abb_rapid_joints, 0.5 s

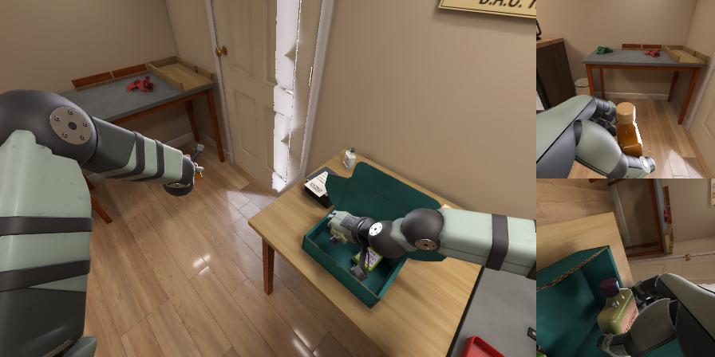R joints 111 48 57 124 37 31 -85, 498 -158 110, 33 -26 -91, 64 77 1, 51, tips 13 9 105, 17 75 107, 3 71 106, -11 71 102. L joints 131 14 10 103 35 29 79, 634 316 188, 73 -20 -65, -27 -96 -1, 50, tips 13 -8 104, 17 -69 105, 4 -71 106, -11 -71 102. Torso joints 717. Base. Head 7 45. Camera 136 10 663, 70 9 -71, 12 -99 0
T_ROB_R: MoveAbsJ [110.6,47.7,56.7,123.9,37.0,31.4,-84.6], vmax, fine, tool0;
T_ROB_R: g_MoveTo 51.2;
T_ROB_R: Set_thumb [12.8,9.4,104.7];
T_ROB_R: Set_index [17.4,75.4,107.3];
T_ROB_R: Set_middle [3.2,71.0,105.9];
T_ROB_R: Set_ring [-10.5,71.4,101.9];
T_ROB_L: MoveAbsJ [131.3,13.5,10.1,103.1,35.0,29.4,79.4], vmax, fine, tool0;
T_ROB_L: g_MoveTo 49.5;
T_ROB_L: Set_thumb [13.3,-7.7,104.3];
T_ROB_L: Set_index [17.1,-68.6,105.5];
T_ROB_L: Set_middle [3.9,-71.0,105.7];
T_ROB_L: Set_ring [-10.6,-70.8,102.3];
Set_torso [717.2];
Set_base [0.0,0.0,0.0];
Set_head [7.0,44.7];

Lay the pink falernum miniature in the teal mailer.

T_ROB_R: MoveAbsJ [100.3,47.7,53.8,117.6,24.2,34.7,-96.5], vmax, fine, tool0;
T_ROB_R: g_MoveTo 36.1;
T_ROB_R: Set_thumb [11.4,21.6,103.6];
T_ROB_R: Set_index [17.5,75.4,107.2];
T_ROB_R: Set_middle [3.4,60.9,103.9];
T_ROB_R: Set_ring [-10.0,69.7,101.8];
T_ROB_L: MoveAbsJ [131.5,13.6,10.0,103.3,35.1,29.3,79.4], vmax, fine, tool0;
T_ROB_L: g_MoveTo 34.8;
T_ROB_L: Set_thumb [13.8,-22.0,102.9];
T_ROB_L: Set_index [17.3,-59.9,105.3];
T_ROB_L: Set_middle [3.4,-66.9,104.5];
T_ROB_L: Set_ring [-10.5,-70.0,102.1];
Set_base [0.0,-0.1,0.0];
